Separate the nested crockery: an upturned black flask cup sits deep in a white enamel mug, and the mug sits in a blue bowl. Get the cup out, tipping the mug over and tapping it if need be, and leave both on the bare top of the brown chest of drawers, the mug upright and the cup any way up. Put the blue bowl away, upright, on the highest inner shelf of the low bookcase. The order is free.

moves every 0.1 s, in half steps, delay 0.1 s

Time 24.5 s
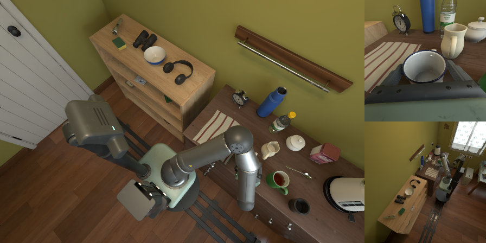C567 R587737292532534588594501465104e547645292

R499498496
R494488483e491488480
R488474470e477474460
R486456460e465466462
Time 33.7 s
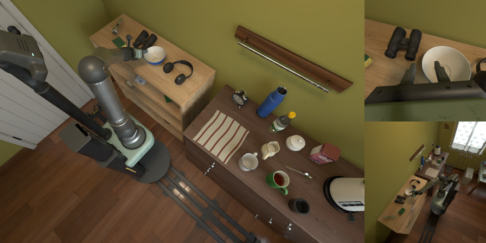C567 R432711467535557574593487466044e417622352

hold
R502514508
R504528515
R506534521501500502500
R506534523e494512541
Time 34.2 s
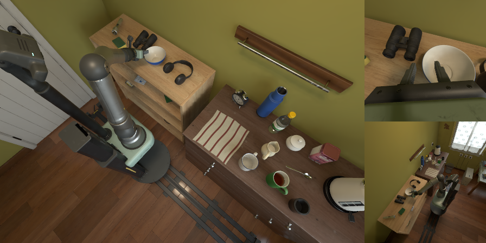C567 R433716470535557574593487465044e417624357

R506532521
R505526519
R508522516
R505520513
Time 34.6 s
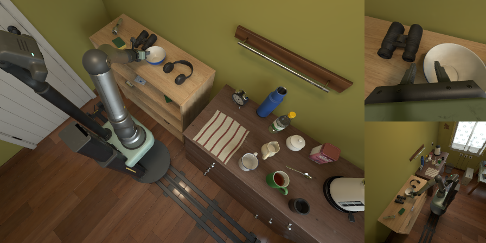C567 R435722474535558574593488465044e416626365

R502510508
R502502501
hold
hold
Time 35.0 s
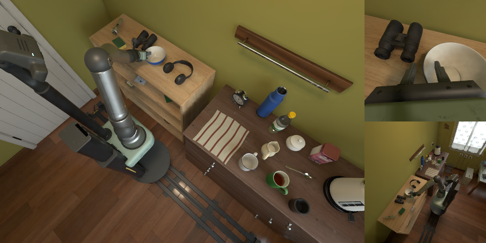C567 R435723475535557574593488466044e417627366

R500500500500500500460
R500500500500500500460
R500500500500500500477
hold
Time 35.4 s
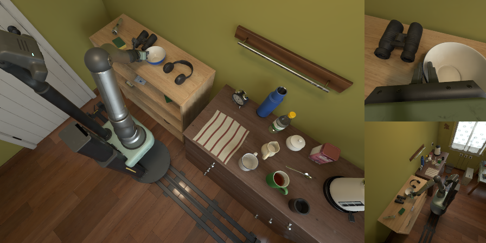C567 R435723475535558574593488466011e417627366

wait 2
R500482500
R500466500
R499450498501500496500
R500442500
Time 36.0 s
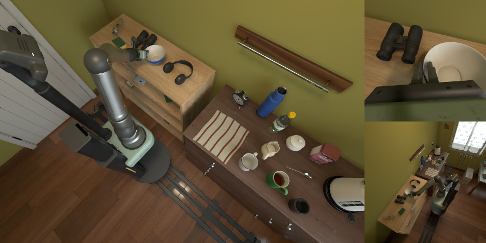C567 R435719475535558574593488465011e416625362

R498450499
R498466499
R500484500
R500494500
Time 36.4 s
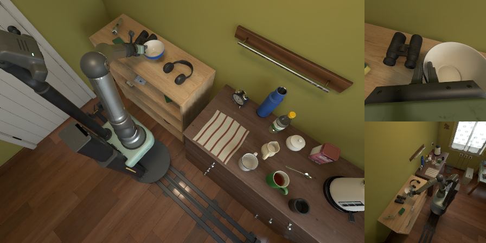C567 R435709475535557574593488465011e416624357

hold
hold
R480494493
R453488485499500496500
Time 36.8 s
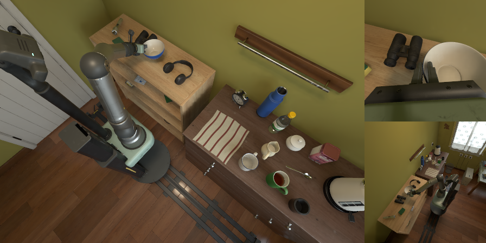C567 R433709475535557574593488465011e416624357

R419480475
R397476469
R384474466
R379476465498498501500
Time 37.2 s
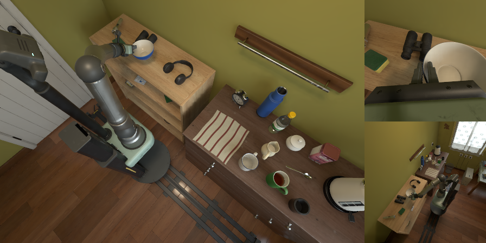C567 R412704468536557574593486465011e413623352

R377478464
R377484464
R377496466
R377510466
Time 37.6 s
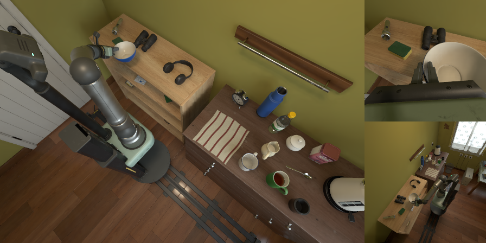C567 R385701460536558574593487466011e408623352

R380530469
R388552475
R401572493
R416588509e428544572
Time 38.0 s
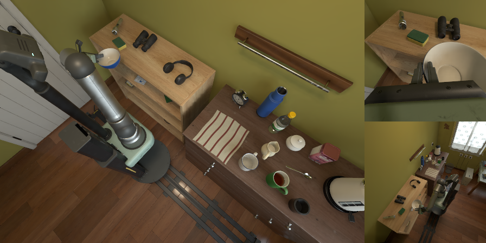C567 R361712455536557574593487466011e397628364

R430602526
R441606534
R449608542
R451610544
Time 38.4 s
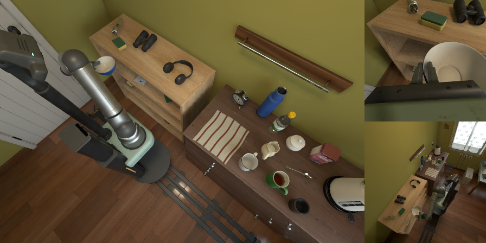C567 R347736462535558574593487466011e381642380

R456610545499500498500
R456608545
R457602542
R463594539
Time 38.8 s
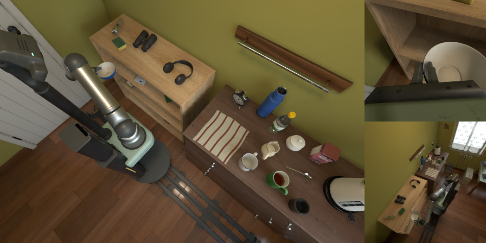C567 R337760472536557573593486465011e368662393

R472568528
R482540519
R492516510
hold
